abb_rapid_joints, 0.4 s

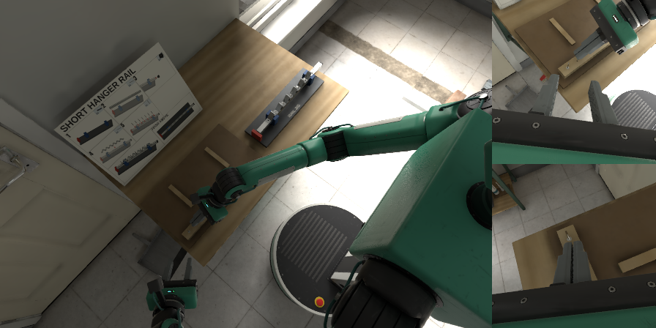R joints 37 -10 -62 76 -143 56 -12, 515 316 71, 18 70 -69, 97 -25 0, 1. L joints -21 46 32 122 -93 77 -40, 439 425 198, 49 -54 -68, -74 -67 0, 40. Torso joints 723. Base. Camera 297 324 1006, 22 -27 -94, -77 -63 0
T_ROB_R: MoveAbsJ [36.8,-10.4,-62.0,76.1,-143.0,56.1,-12.2], vmax, fine, tool0;
T_ROB_R: g_MoveTo 0.9;
T_ROB_L: MoveAbsJ [-21.1,46.4,32.3,122.4,-93.1,76.9,-40.4], vmax, fine, tool0;
T_ROB_L: g_MoveTo 40.0;
Set_torso [723.1];
Set_base [0.0,0.0,0.0];

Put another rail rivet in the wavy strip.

T_ROB_R: MoveAbsJ [38.3,-5.8,-59.6,87.2,-142.0,63.7,-8.1], vmax, fine, tool0;
T_ROB_R: g_MoveTo 0.1;
T_ROB_L: MoveAbsJ [-21.1,46.4,32.3,122.5,-93.2,76.9,-40.3], vmax, fine, tool0;
